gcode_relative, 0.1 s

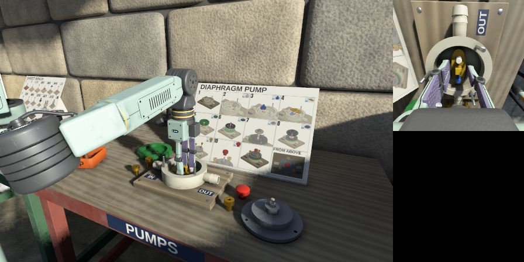R 509 -378 58, 0 0 -100, -100 -6 0, 39. Base. Camera 7 -710 372, 82 47 -33, 49 -87 -1

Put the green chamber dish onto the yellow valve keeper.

G91 G1 X-0.1 Y0.0 Z4.8
